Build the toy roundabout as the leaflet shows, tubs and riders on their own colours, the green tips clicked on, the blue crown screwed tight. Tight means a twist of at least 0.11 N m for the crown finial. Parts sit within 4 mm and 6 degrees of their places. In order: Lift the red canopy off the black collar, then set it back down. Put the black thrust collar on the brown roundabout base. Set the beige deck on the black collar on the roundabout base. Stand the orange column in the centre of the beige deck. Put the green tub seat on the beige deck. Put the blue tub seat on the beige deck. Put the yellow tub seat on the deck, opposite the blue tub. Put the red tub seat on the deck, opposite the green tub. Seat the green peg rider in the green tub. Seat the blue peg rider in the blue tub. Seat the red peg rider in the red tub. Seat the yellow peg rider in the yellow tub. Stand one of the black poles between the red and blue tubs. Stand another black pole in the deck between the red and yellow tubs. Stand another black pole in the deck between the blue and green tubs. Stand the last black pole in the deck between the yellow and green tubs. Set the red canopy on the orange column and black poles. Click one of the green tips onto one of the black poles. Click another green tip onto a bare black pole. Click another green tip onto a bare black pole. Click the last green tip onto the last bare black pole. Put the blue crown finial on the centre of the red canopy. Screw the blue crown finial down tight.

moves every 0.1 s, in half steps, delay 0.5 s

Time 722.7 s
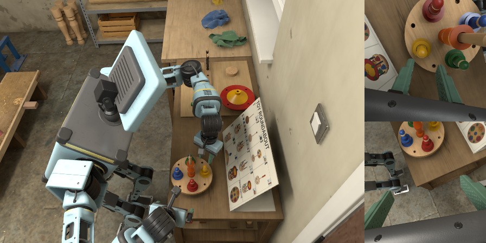C551 R481737342513584553597500476110e413722278 L512764405490599486420501560036e501714489

L514488605498482501500e458500588
L514490605500482500500
L512490606501484502500
L514490605500484500500
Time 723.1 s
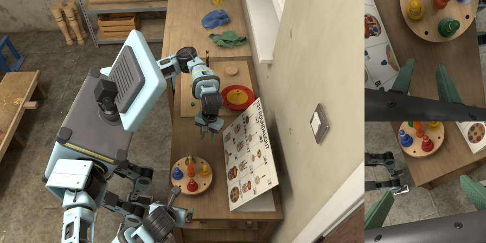C551 R481737342513584553597500476110e413722278 L515759427492598484414501551036e497712510

L514492605500484500500e445506567
L512490606498484501500e444504561
L514492605499482503500e447506552
L514496605501482502500
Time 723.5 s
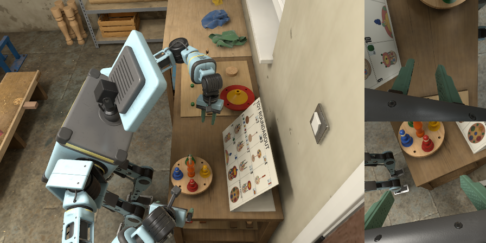C551 R481737342513584553597500476110e413722278 L518756450493598482408501539036e488713529

L514504602500486500500
L513512593500488500500
L508522566500492500500
L504528537
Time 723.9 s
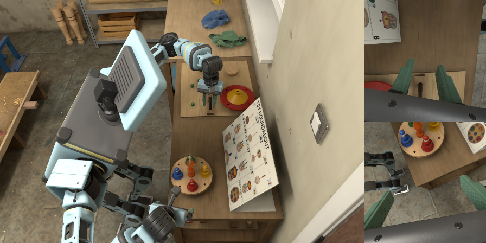C551 R481736342513584553597500476110e413722278 L521754477495598480403500525036e476715545

L503520517
L500508504
hold
hold
